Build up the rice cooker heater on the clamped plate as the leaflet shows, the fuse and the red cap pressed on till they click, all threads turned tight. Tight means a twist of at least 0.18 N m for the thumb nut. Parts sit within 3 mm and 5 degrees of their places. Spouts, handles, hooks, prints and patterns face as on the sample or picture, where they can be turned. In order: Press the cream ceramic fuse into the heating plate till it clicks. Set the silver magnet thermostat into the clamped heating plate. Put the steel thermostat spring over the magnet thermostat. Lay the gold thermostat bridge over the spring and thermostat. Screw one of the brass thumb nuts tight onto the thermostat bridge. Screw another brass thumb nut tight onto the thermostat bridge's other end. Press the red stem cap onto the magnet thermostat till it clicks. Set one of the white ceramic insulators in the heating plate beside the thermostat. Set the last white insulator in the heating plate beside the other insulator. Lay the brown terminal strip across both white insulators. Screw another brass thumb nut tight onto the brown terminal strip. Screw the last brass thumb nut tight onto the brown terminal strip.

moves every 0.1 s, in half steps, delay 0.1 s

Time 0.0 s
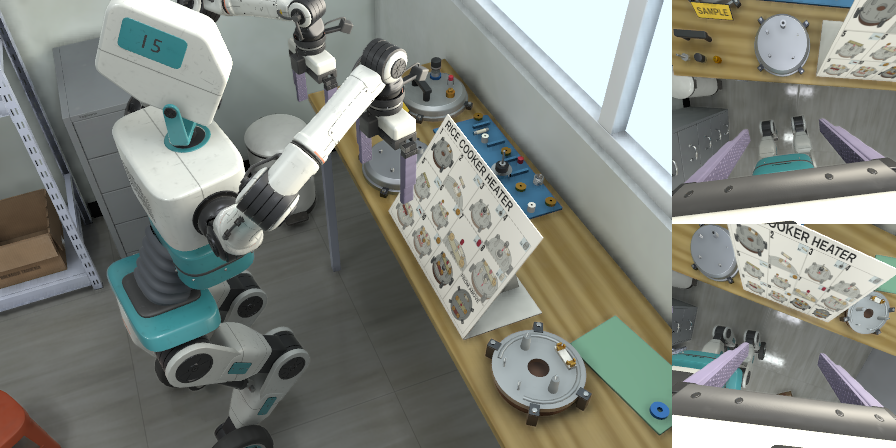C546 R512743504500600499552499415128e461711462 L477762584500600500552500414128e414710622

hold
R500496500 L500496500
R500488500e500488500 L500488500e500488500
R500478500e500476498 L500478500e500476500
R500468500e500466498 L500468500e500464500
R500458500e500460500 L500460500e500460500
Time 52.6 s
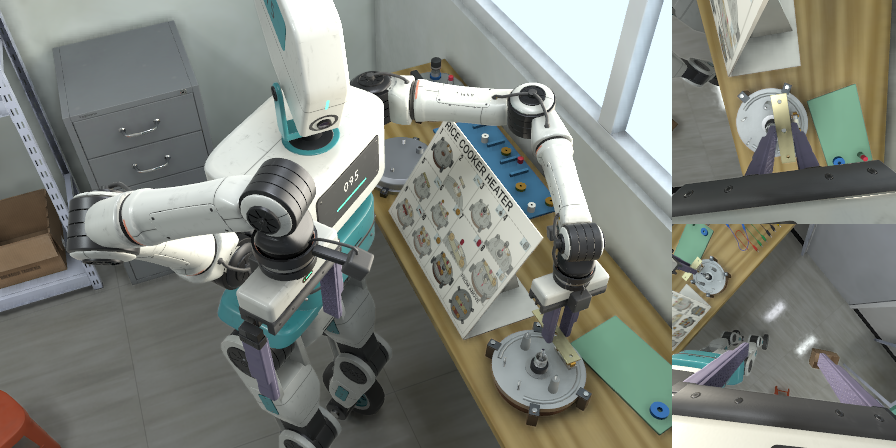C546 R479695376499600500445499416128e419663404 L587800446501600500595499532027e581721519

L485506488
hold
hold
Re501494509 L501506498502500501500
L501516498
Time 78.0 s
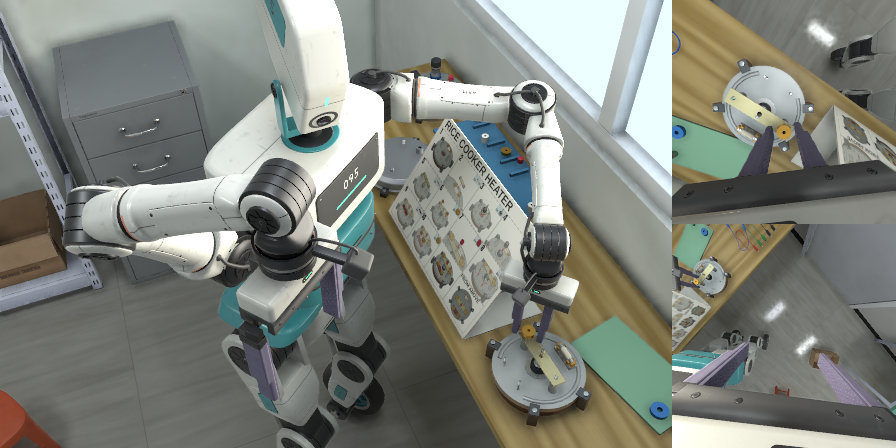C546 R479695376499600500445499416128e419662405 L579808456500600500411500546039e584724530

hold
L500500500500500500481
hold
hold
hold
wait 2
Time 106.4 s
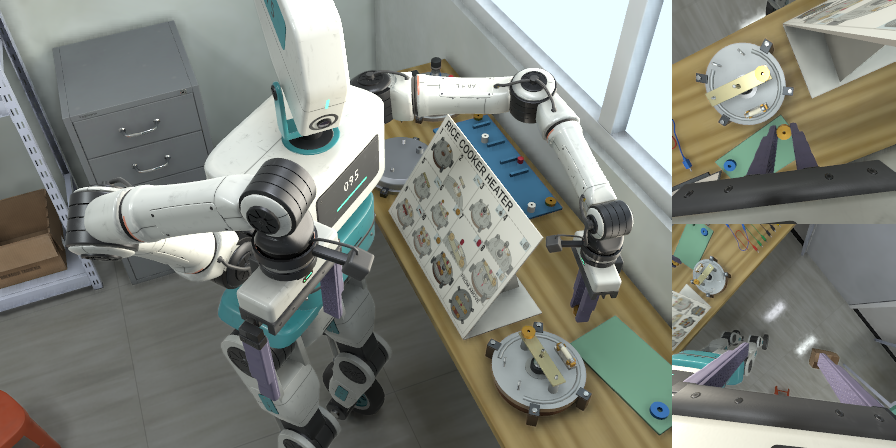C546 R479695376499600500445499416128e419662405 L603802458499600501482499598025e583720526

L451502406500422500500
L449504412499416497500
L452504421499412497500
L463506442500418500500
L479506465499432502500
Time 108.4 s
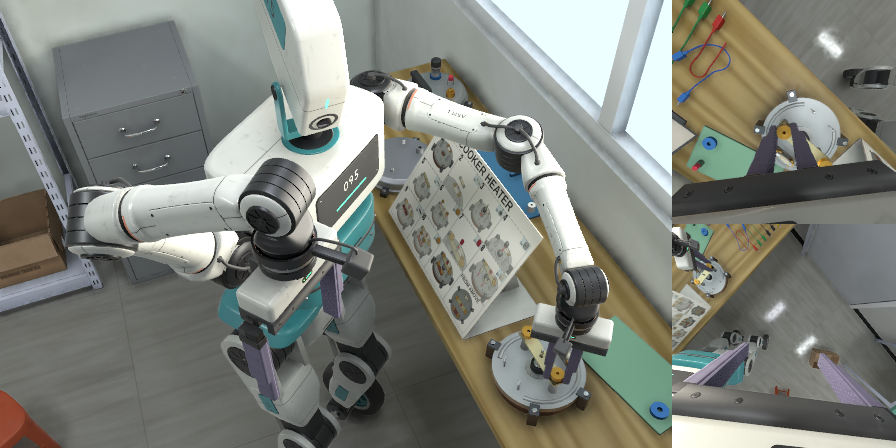C546 R479695376499600500445499416128e419662405 L588807431499600499407499536025e574724503

hold
L500502500500546500500
L500500500500592500500
L500500500500608500500
L500500500500610500500
L500500500500610500500
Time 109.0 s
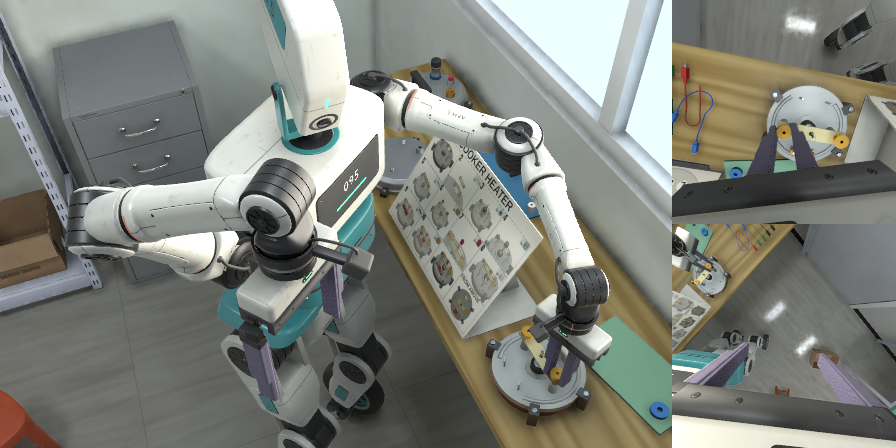C546 R479695376499600500445499416128e419662405 L588807431499600500457499590025e573725503

L500500500500610500500
L500500500500610500500
L500500500500612500500e498496499
L500500500500612500500
L500500500500610500500
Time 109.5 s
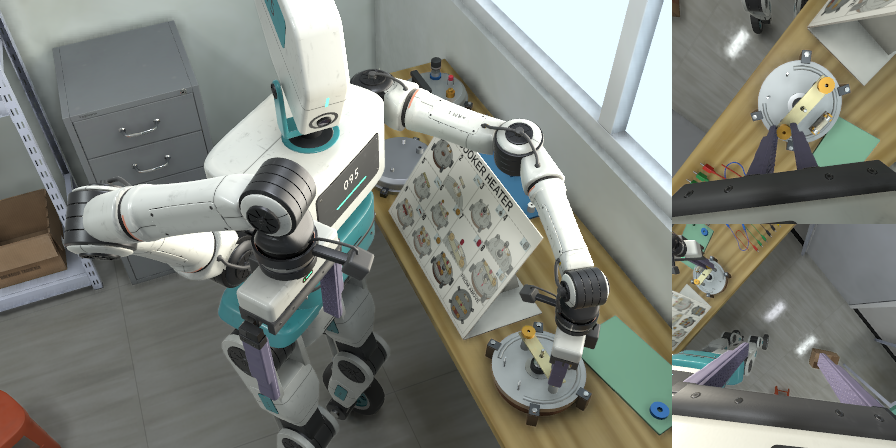C546 R479695376499600500445499416128e419661405 L588807431499600501556500583025e573725503

L501500498500610500500
L501500498500610500500
L501500498500610500500
L501500498500610500500
L501500498500610500500
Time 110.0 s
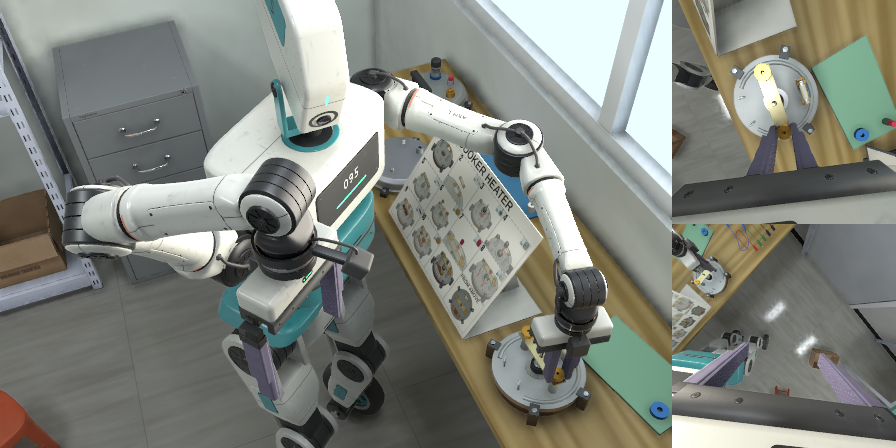C546 R479695376499600500445499416128e419661405 L588808431501600501600500494025e573726503

L501500498500610500500
L501500498500610500500
L501500498500610500500
L499500497500612500500
L499500497500612500500
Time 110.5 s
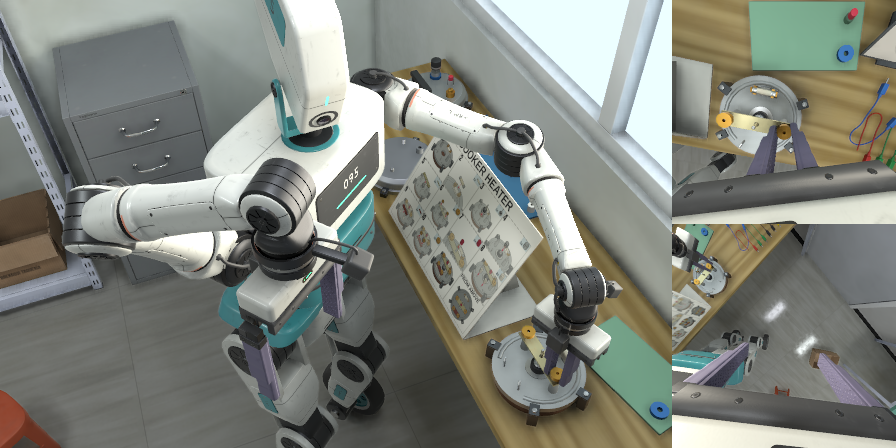C546 R479695376499600500445499416128e419661405 L588808431501600500545500411025e574727504

L499500497500610500500
L499500497500610500500
L499500497500610500500
L498500499500610500500
L498500499500610500500
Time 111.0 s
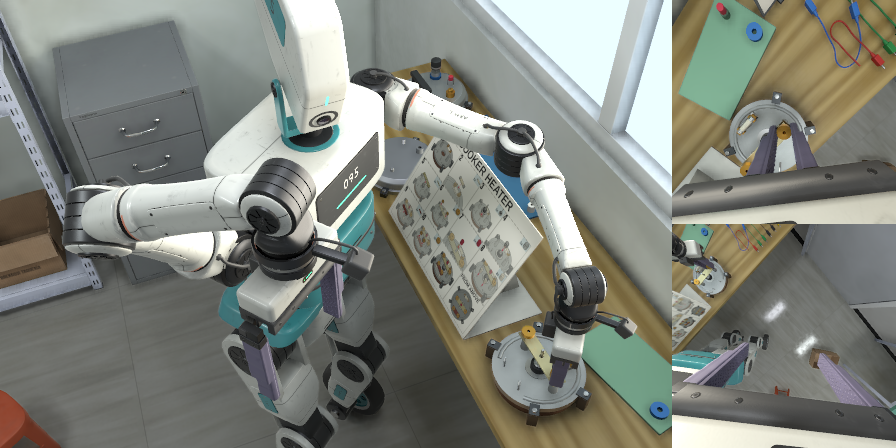C546 R479695376499600500445499416128e419661405 L588808431501600499446499416025e574728505

L498500499500602500500
L498500499500564500500
L498500499500524500500
hold
hold
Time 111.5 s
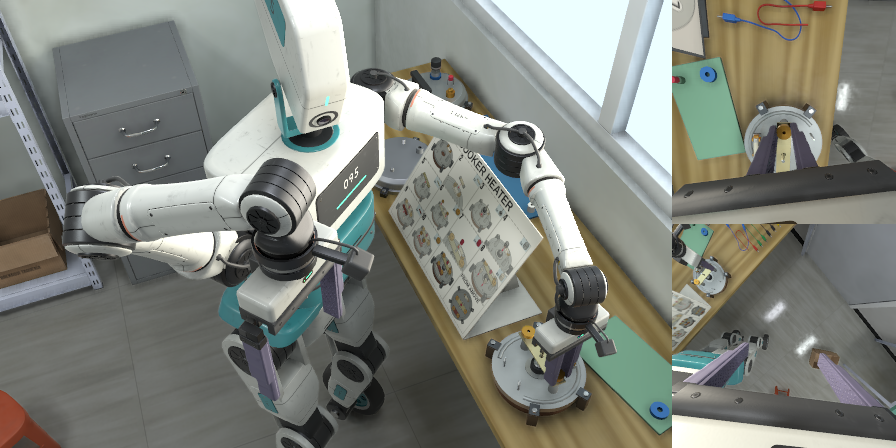C546 R479695376499600500445499416128e419661405 L588808431500600499412500452025e574728505

L500500500500500500514
hold
hold
hold
L500500500500492500500
L500500500500452500500
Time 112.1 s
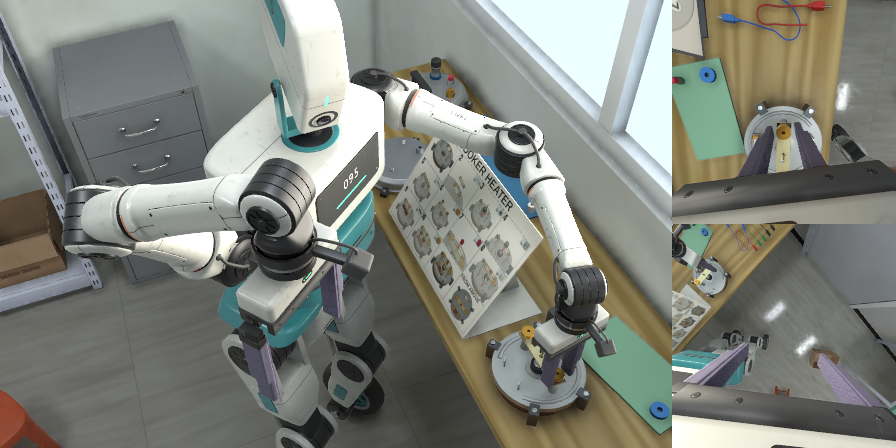C546 R479695376499600500445499416128e419661405 L588808431500600499413499450039e574728505

L500500500500410500500
L502500501500392500500
L502500501500388500500
L502500501500388500500
L500500500500388500500e498488499
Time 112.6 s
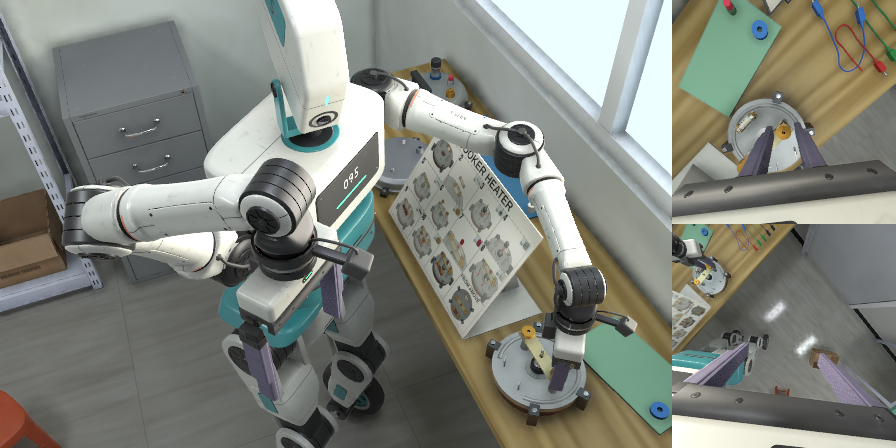C546 R479695376499600500445499416128e419661405 L588808431501600499491500400039e574728504

L500500500500388500500
L500498500500388500500
L499500502500388500500
L499500502498388499500
L499500502498388499500
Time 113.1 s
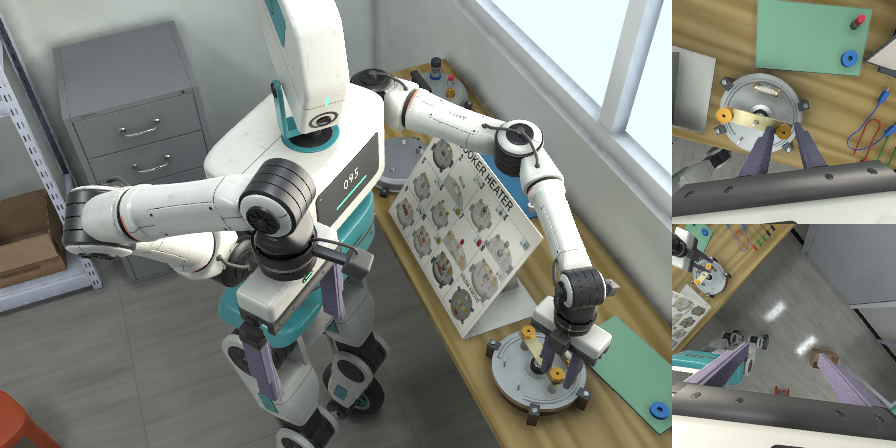C546 R479695376499600500445499416128e419662405 L588808431501600500582499443039e574726504

L500500500500388500500
L500500500500388500500
L498500499500388500500
L500500500500388500500
L500500500501388498500
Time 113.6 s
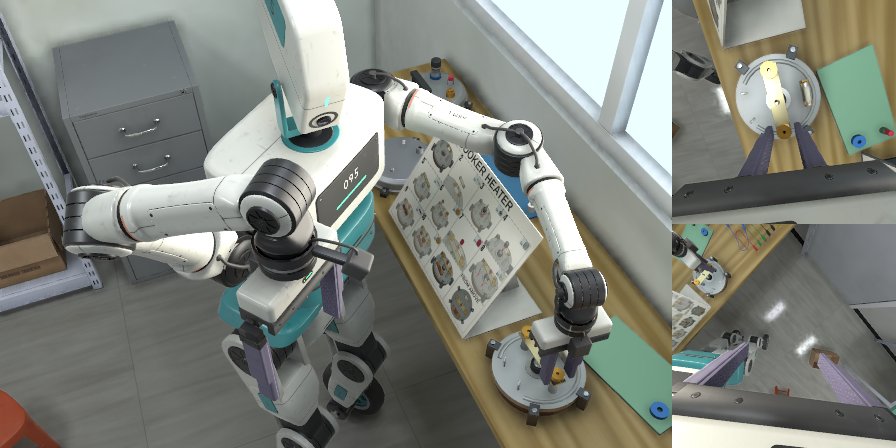C546 R479695376499600500445499416128e419662405 L588808431500600501590499544039e573726503

L500500500501388498500
L498500499498388499500
L500500500498388499500
L500500500500388500500
L501500498501388498500
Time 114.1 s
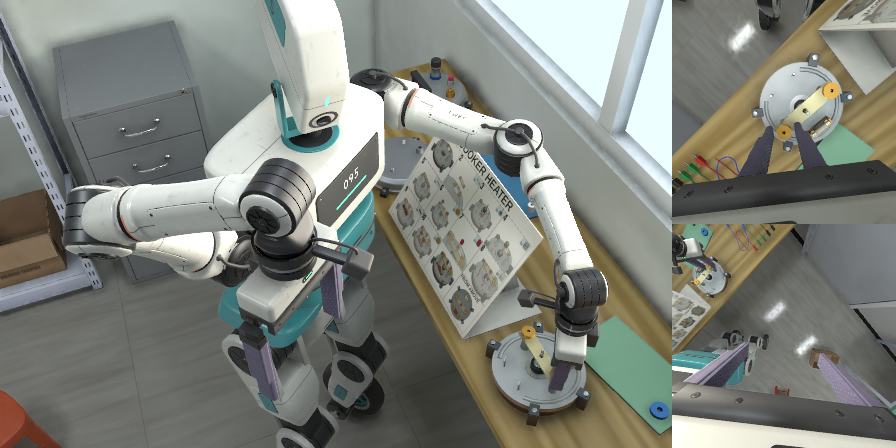C546 R479695376499600500445499416128e419662405 L588808431499600501506499600039e573726503

L500500500501388498500
L500498500498388499500
L500500500498388499500e502488501
L500500500500388500500
L500500500500396500500
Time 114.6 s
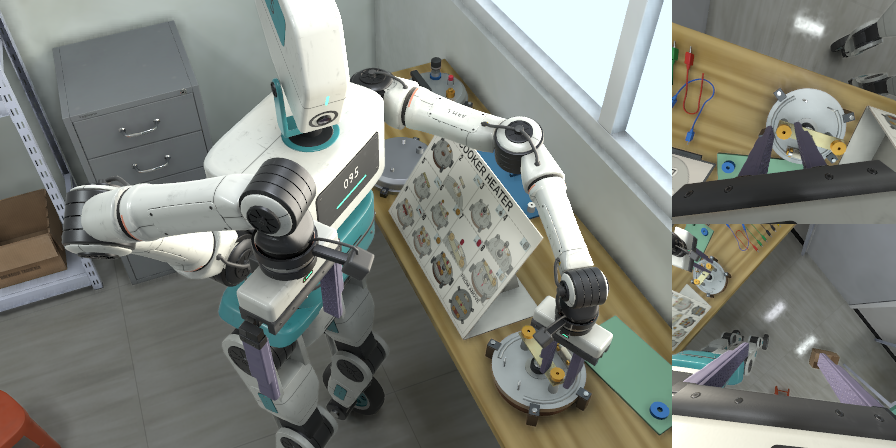C546 R479695376499600500445499416128e418661405 L588807431500600500416500554039e573724503

L500500500500436500500
L500500500500478500500
L500500500
hold
L500500500500500500481
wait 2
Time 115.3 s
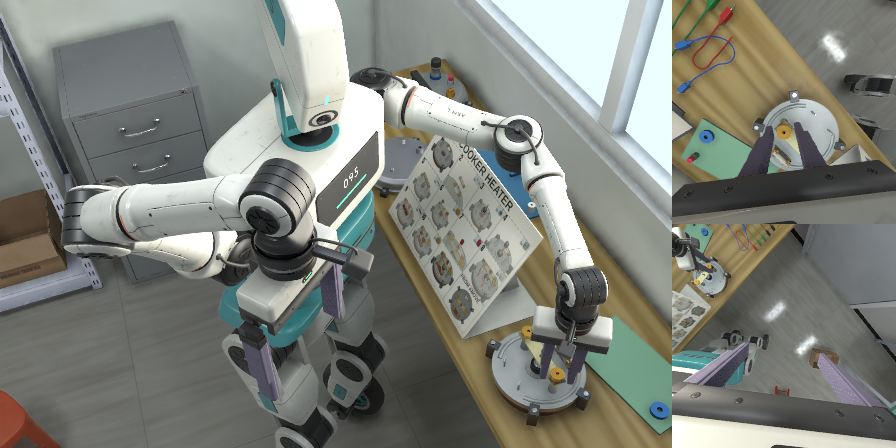C546 R479695376499600500445499416128e418661404 L588808431500600500404500528039e573723503

hold
hold
hold
L500500500500508500494
L500500500500544500500
L500500500500584500500
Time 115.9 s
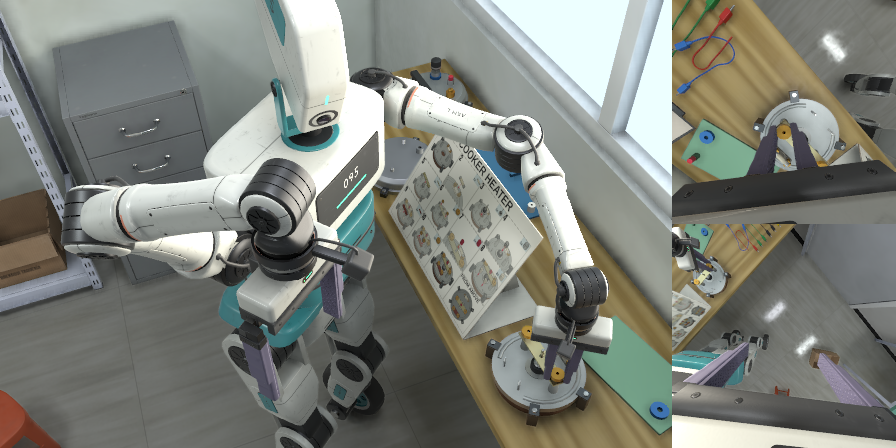C546 R479695376499600500445499416128e418661404 L588808431500600500406500534025e573724503

L500500500500602500500
L500500500500604500500
L500500500500606500500
L500500500500606500500
L500500500500606500500
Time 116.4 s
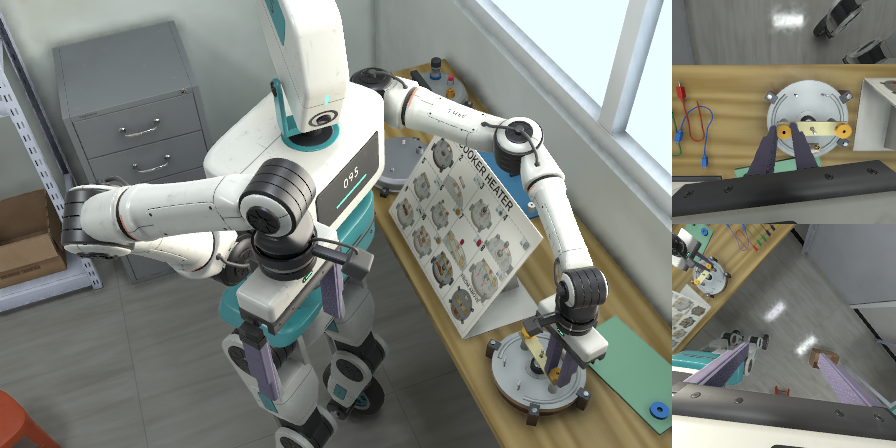C546 R479695376499600500445499416128e418661404 L588808431500600500474500596025e573725503

L501500498500606500500
L501500498500606500500
L501500498500606500500
L501500498500606500500
L501500498500606500500
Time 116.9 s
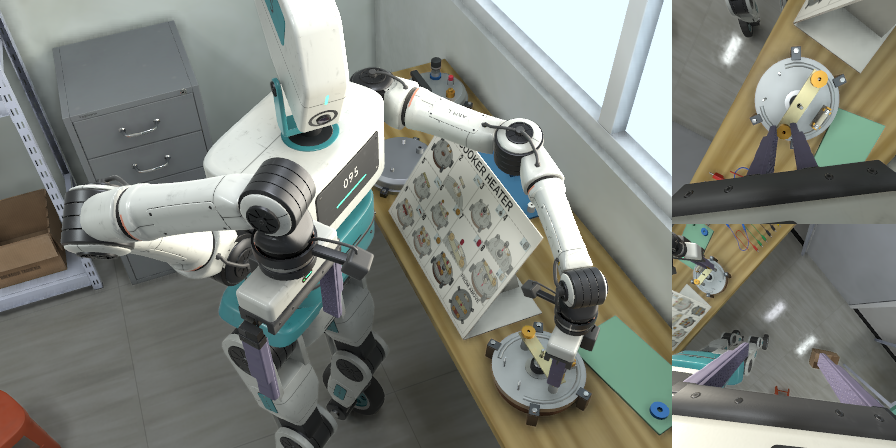C546 R479695376499600500445499416128e418661404 L588808431500600500567500574025e574726503

L501500498500604500500
L501500498500604500500
L501500498500606500500
L501500498500606500500
L501500498500606500500
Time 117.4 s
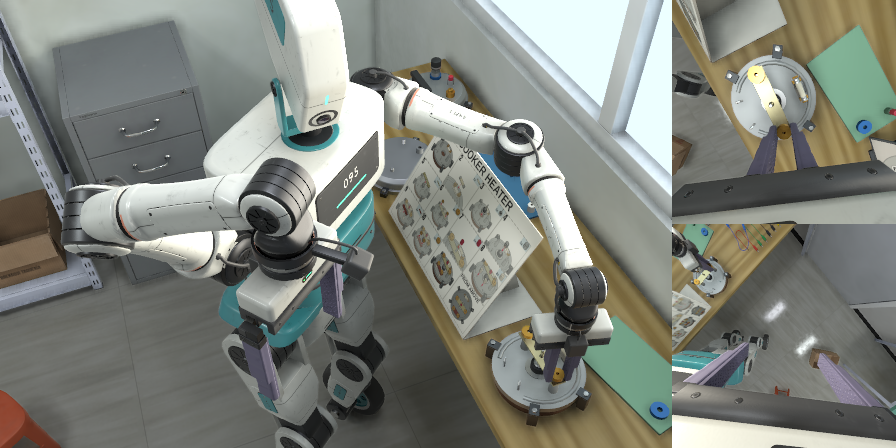C546 R479695376499600500445499416128e418661404 L588808431500600500599500484025e574727504

L499500497500606500500
L499500497500606500500
L499500497500606500500
L499500497500606500500
L499500497500606500500
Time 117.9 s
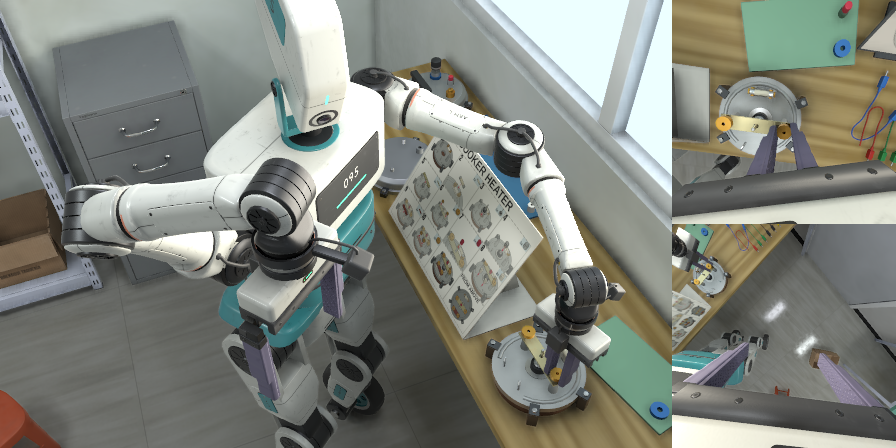C546 R479695376499600500445499416128e418661404 L588808431500600500540500409025e574728504

L498500499500606500500
L498500499500606500500
L498500499500606500500
L498500499500606500500
L498500499500606500500
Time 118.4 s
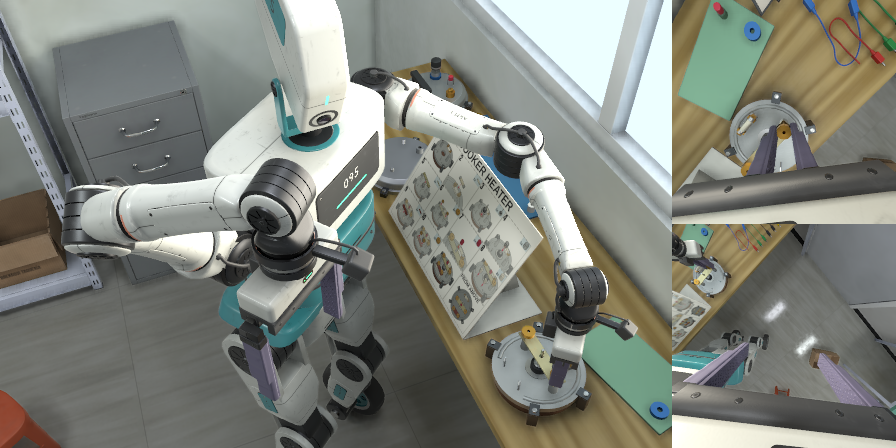C546 R479695376499600500445499416128e418661404 L588808431500600500445500416025e574728504

L500500500500598500500
L500500500500562500500
hold
hold
hold
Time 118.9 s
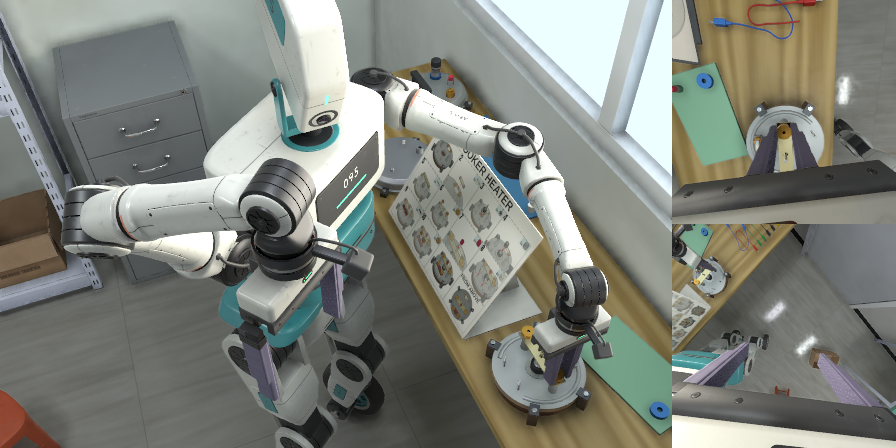C546 R479695376499600500445499416128e418661404 L588808431500600500408500460025e574729504

L500500500500500500514
hold
hold
hold
L500500500500474500500
L500500500500430500500
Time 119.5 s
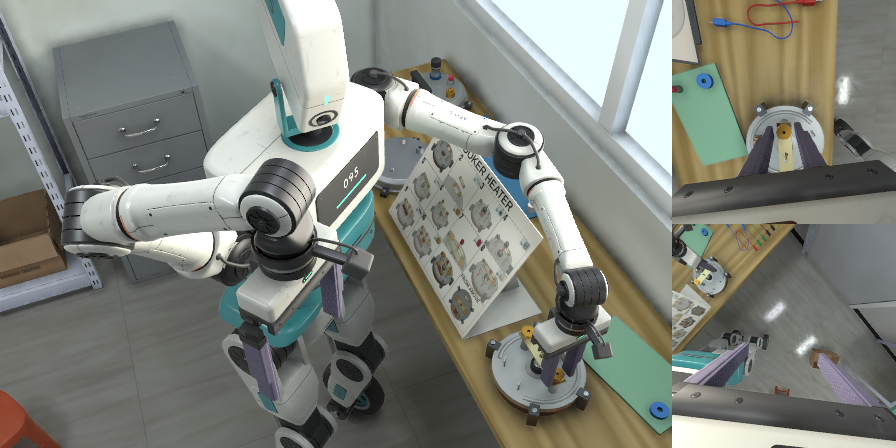C546 R479695376499600500445499416128e418661404 L588808431500600500409500458039e574729504

L500500500500400500500
L500500500500390500500
L500500500500388500500
L500500500500386500500
L500500500500388500500e500490500
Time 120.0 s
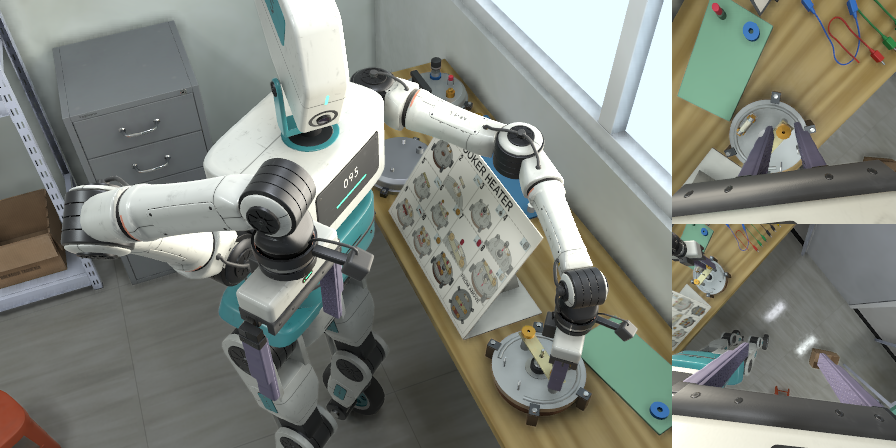C546 R479695376499600500445499416128e418661404 L588808431500600500482500402039e574729504

L500500500500388500500
L500498500500388500500
L500498500500388500500
L500500500500388500500
L500502500498388499500
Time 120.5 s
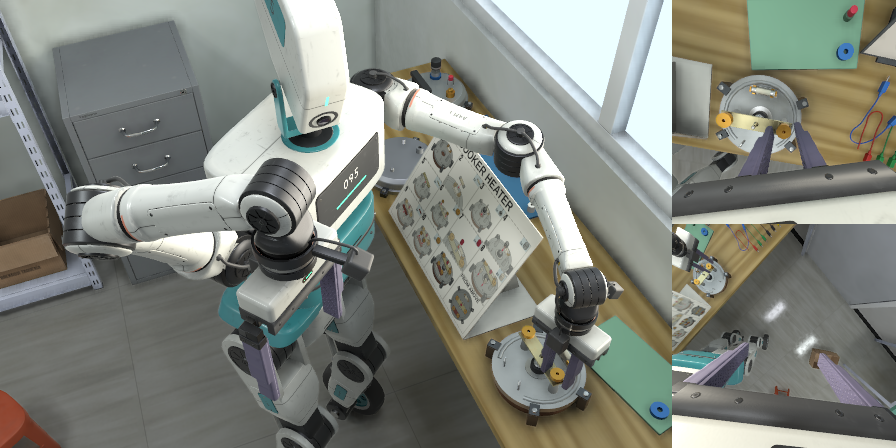C546 R479695376499600500445499416128e419661405 L588808431500600500577500436039e574727503

L500500500498388499500
L500500500500388500500
L500500500500388500500
L500500500500388500500
L500500500500388500500
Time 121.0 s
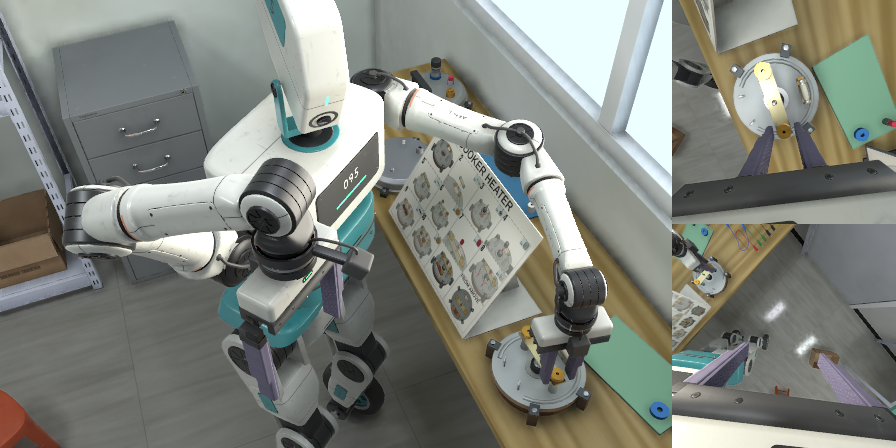C546 R479695376499600500445499416128e419661405 L588808431500600500593500536039e574726504

L500500500500388500500
L500500500500388500500
L500500500500388500500
L500500500500388500500
L500500500500388500500e500488500
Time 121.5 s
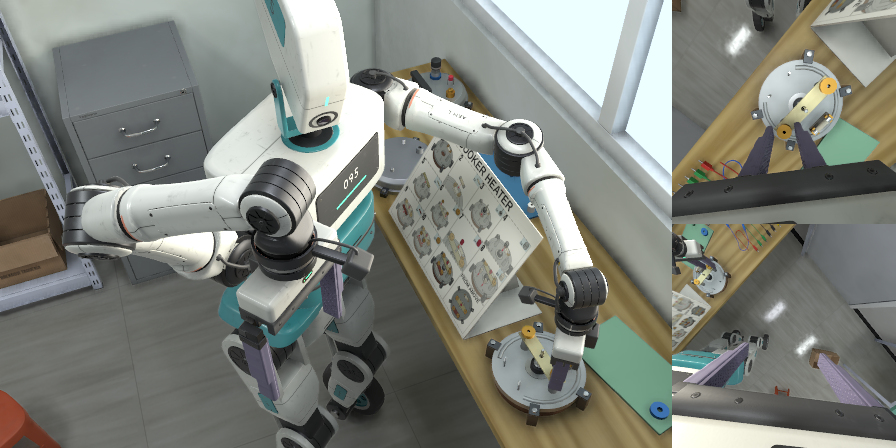C546 R479695376499600500445499416128e419661405 L588808431500600500515500599039e574726503

L500500500500388500500
L500498500500388500500
L500500500500388500500
L500500500500388500500
L500500500500414500500
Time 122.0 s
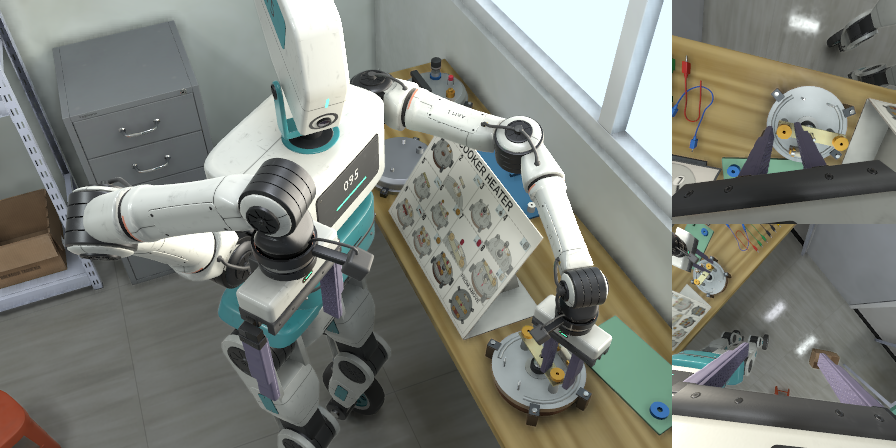C546 R479695376499600500445499416128e419662405 L588808431500600500421500561039e573724503

L500500500500460500500
L500500500500490500500
hold
hold
L500500500500500500481
hold
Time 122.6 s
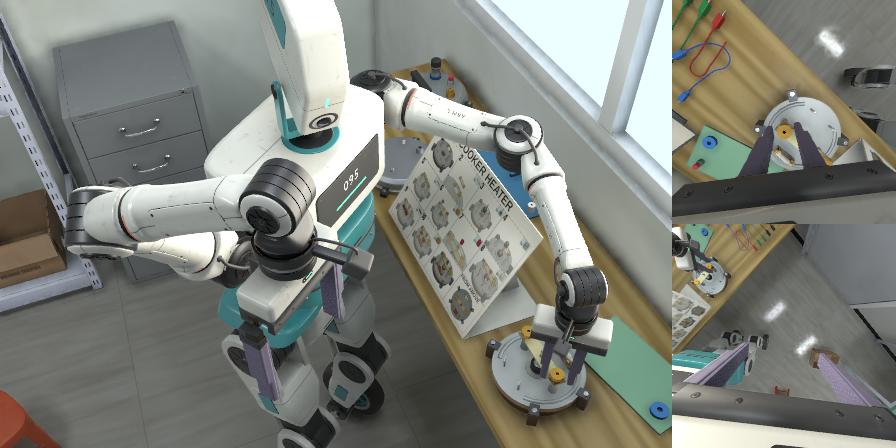C546 R479695376499600500445499416128e419662405 L588808431500600500407500536039e573724503

hold
hold
hold
L500500500500500500494
L500500500500526500500
L500500500500570500500
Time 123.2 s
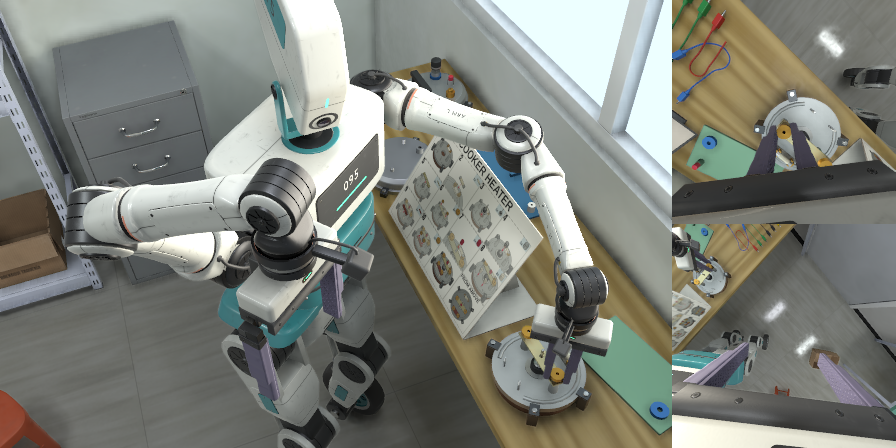C546 R479695376499600500445499416128e419662405 L588808431500600500410500543025e573724503

L500500500500600500500
L500500500500608500500
L500500500500610500500
L500500500500610500500
L501500498500610500500
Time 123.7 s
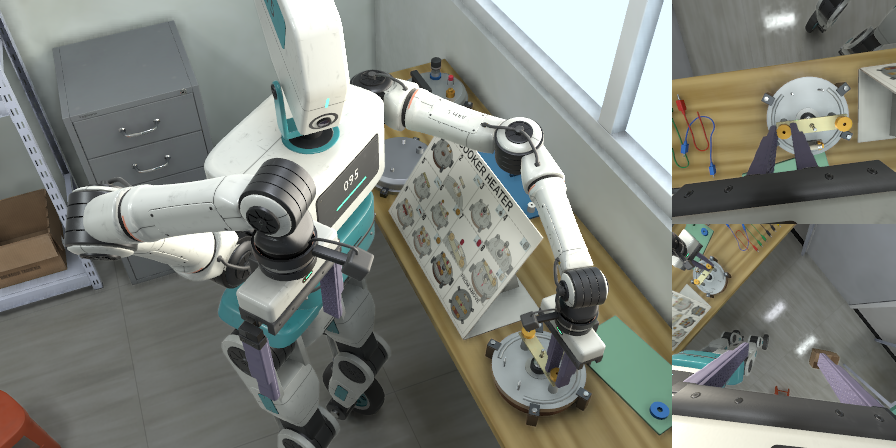C546 R479695376499600500445499416128e419662405 L588808431500600500487500599025e574725503

L501500498500610500500
L501500498500610500500
L501500498500610500500
L501500498500610500500
L501500498500610500500
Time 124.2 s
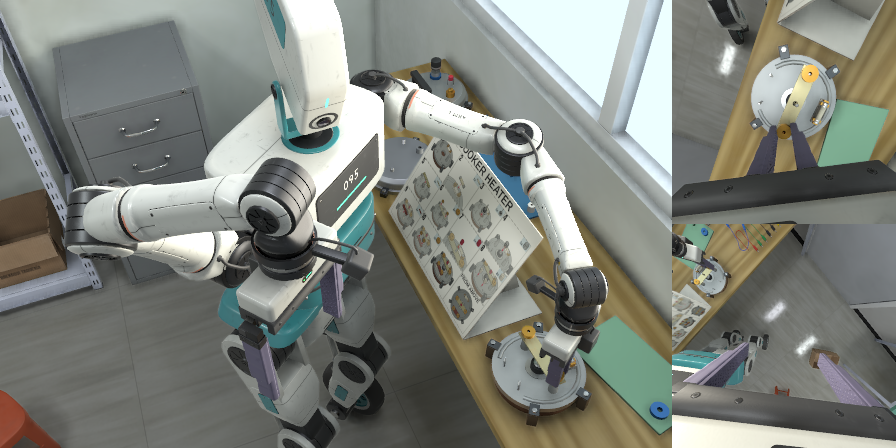C546 R479695376499600500445499416128e419662405 L588808431500600500579500562025e574727504

L501500498500610500500
L501500498500610500500
L501500498500612500500
L501500498500612500500
L501500498500610500500
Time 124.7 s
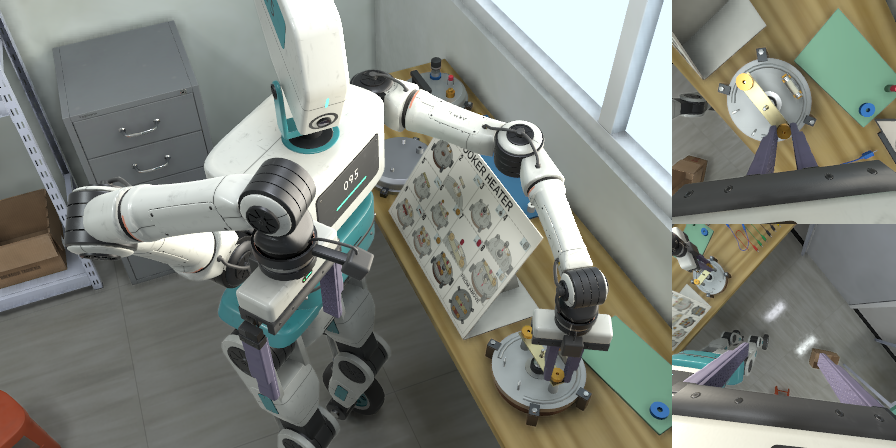C546 R479695376499600500445499416128e419662405 L588808431500600500593500463025e574728504

L499500497500610500500
L499500497500610500500
L499500497500610500500
L498500499500610500500
L498500499500610500500
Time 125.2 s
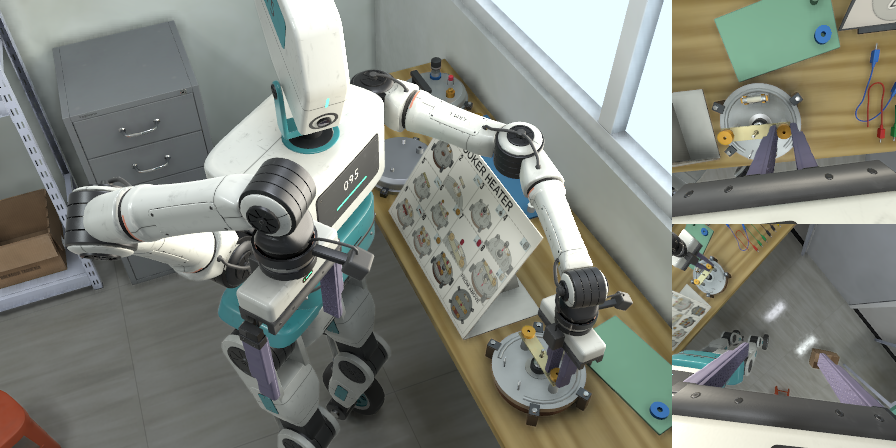C546 R479695376499600500445499416128e419662405 L588808431500600500516500401025e574728504

L498500499500610500500
L498500499500610500500
L498500499500612500500
L498500499500612500500
L500500500500586500500
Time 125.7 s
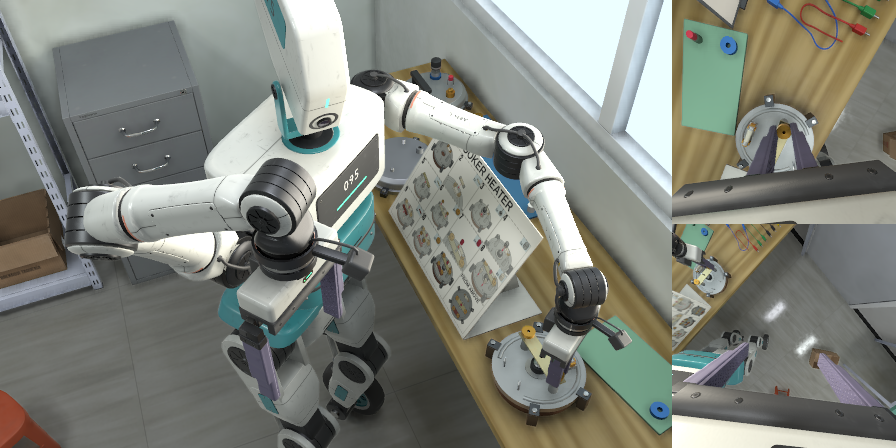C546 R479695376499600500445499416128e419662405 L588808431500600500422500437025e574729504

L500500500500540500500
L500500500500510500500
hold
hold
L500500500500500500514
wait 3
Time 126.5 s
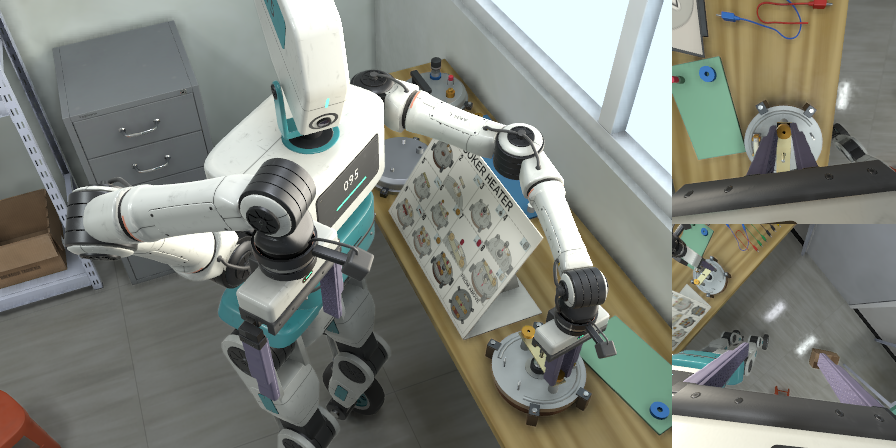C546 R479695376499600500445499416128e419662405 L588808431500600500412500452025e574729504

hold
hold
L500500500500474500500e499494496
L500500500500430500500
L500500500500398500500
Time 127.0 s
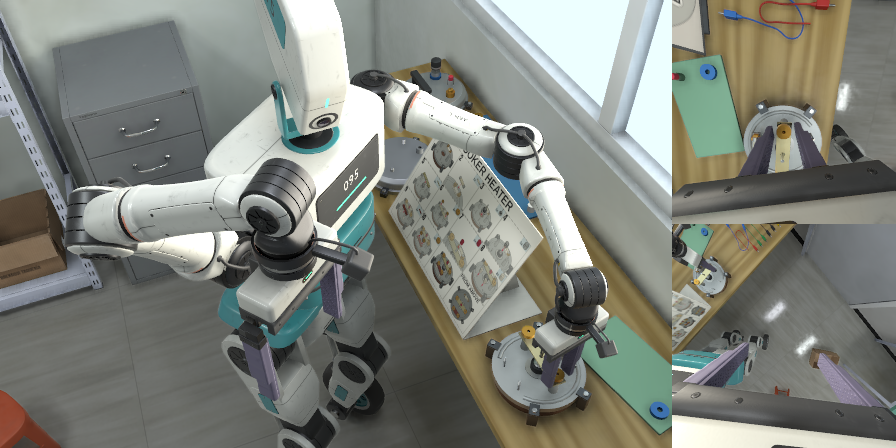C546 R479695376499600500445499416128e419662405 L588808431500600500420500439039e574728504

L500500500500388500500
L500500500500388500500
L500500500500388500500
L500500500500388500500
L500500500500388500500
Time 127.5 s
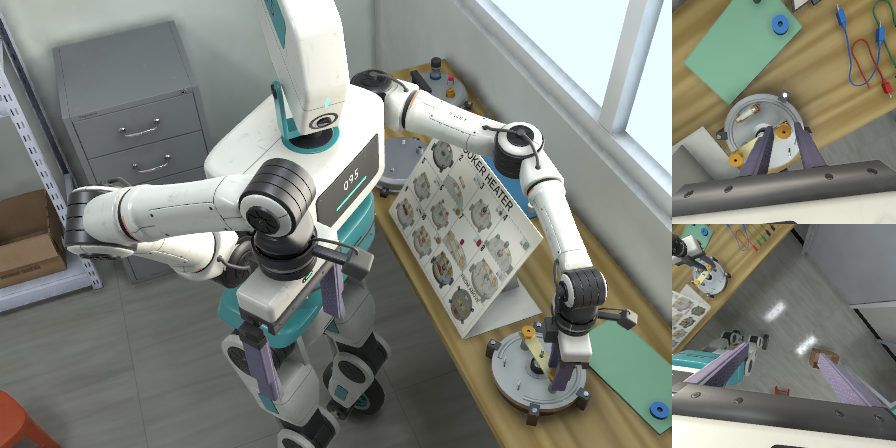C546 R479695376499600500445499416128e419662405 L588808431500600500512500401039e574728504

L500500500500388500500
L501500498500388500500
L501500498500388500500
L500500500500388500500
L500500500498388499500e503492503
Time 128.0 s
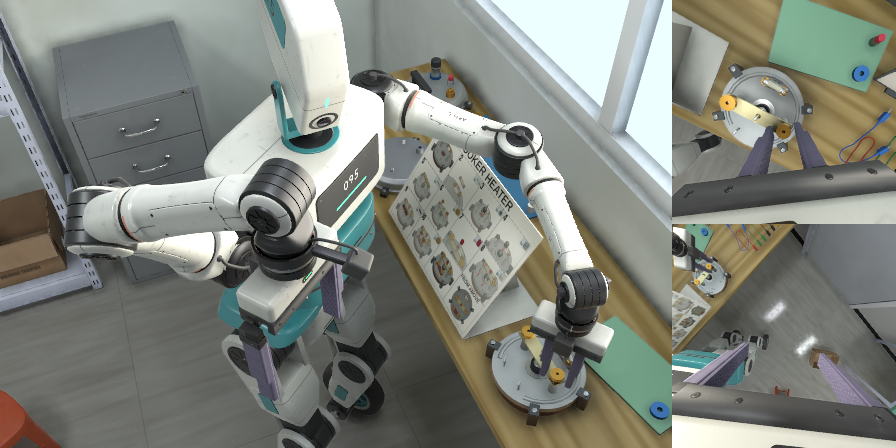C546 R479695376499600500445499416128e419662405 L588808431500600500593501462039e573728503

L500500500500388500500
L500500500500388500500
L499500502500388500500
L500500500500388500500
L500500500500388500500
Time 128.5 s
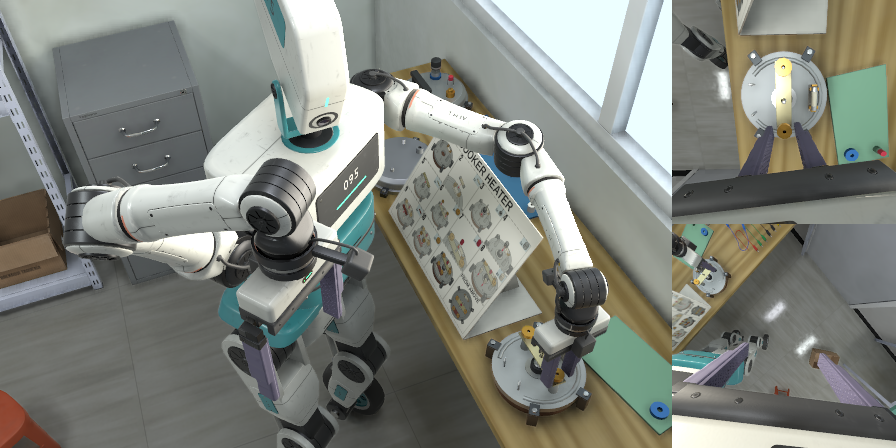C546 R479695376499600500445499416128e419662405 L588808431500600500578500562039e574727504

L500500500500388500500
L500500500500388500500
L500500500500390500500
L500500500500390500500
Re500500500 L500500500500388500500e498488495
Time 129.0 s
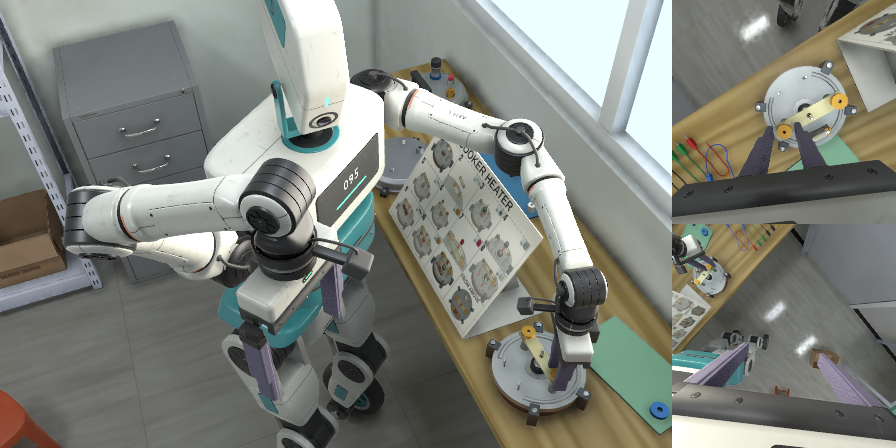C546 R479695376499600500445499416128e419662405 L588808431500600500485500599039e574726504

L500500500500388500500
L500498500500388500500
L498500499500388500500
L498500499500412500500
L500500500500458500500
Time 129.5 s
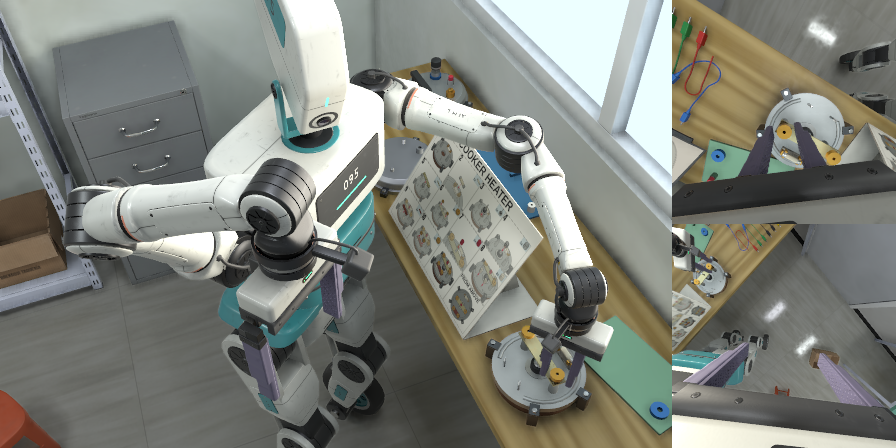C546 R479695376499600500445499416128e419662405 L588808431500600500407500538039e573724503

hold
hold
hold
L500500500500500500481
hold
hold
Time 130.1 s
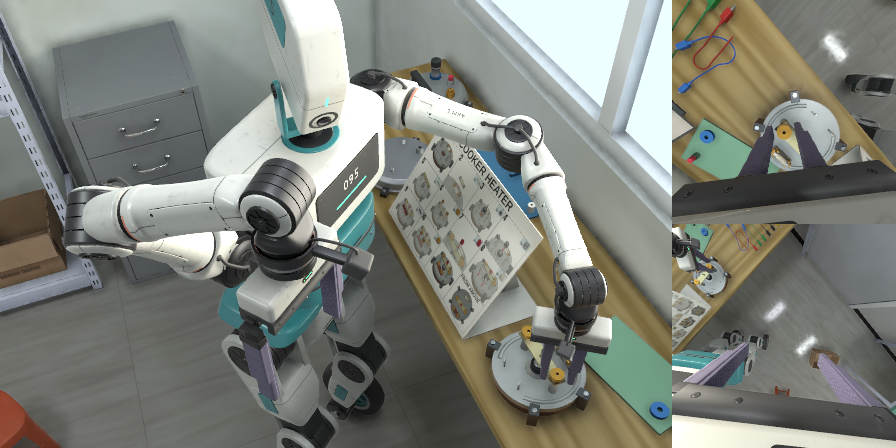C546 R479695376499600500445499416128e419662405 L588808431500600500404500528035e573724503

hold
hold
hold
L500500500500524500494
L500500500500566500500
L500500500500596500500
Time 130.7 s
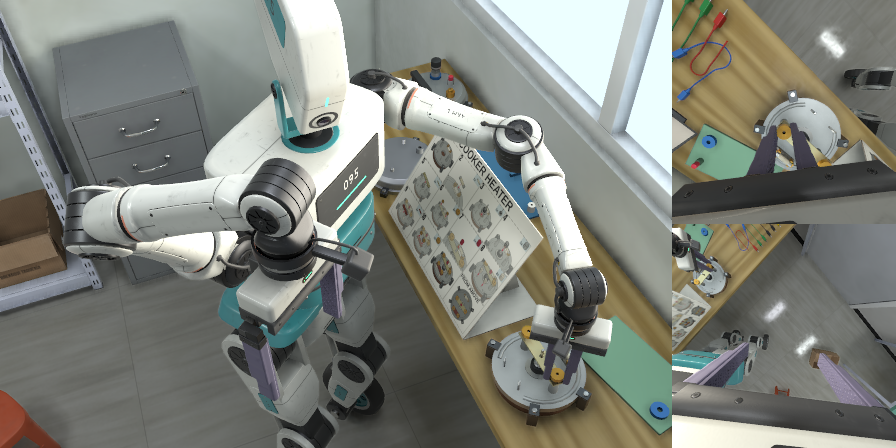C546 R479695376499600500445499416128e419662405 L588808431500600500413500549025e573724503

L500500500500604500500
L500500500500606500500
L502500501500606500500
L502500501500606500500
L502500501500604500500
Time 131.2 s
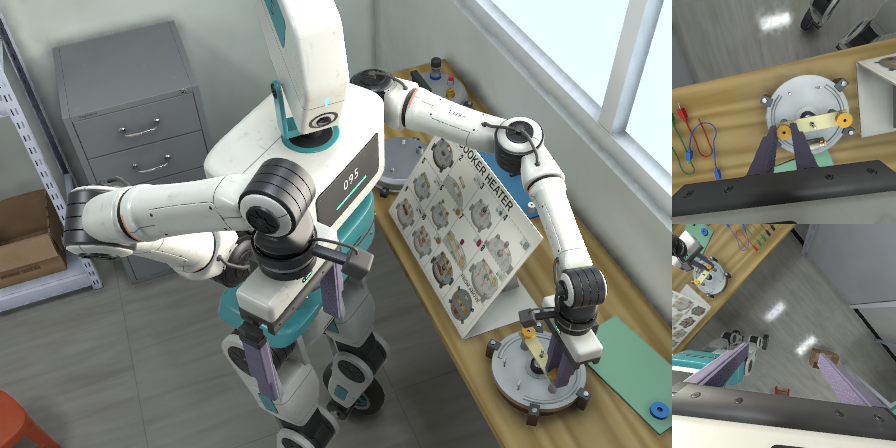C546 R479695376499600500445499416128e419662405 L588808431500600500494500600025e574725504

L502500501500604500500
L503500499500606500500
L501500498501606498500
L501500498501606498500
L501500498500606500500
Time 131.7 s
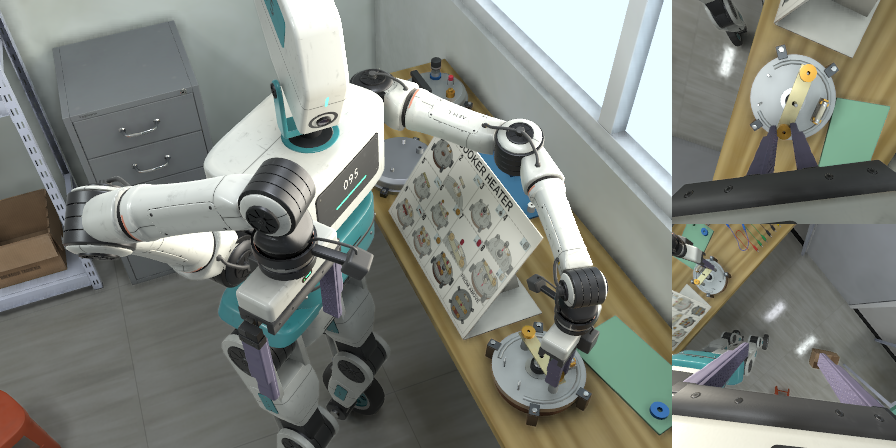C546 R479695376499600500445499416128e419662405 L588808431500600500580500560025e574727504

L501500498500606500500
L501500498500606500500
L501500498500606500500
L501500498500606500500
L499500497500606500500
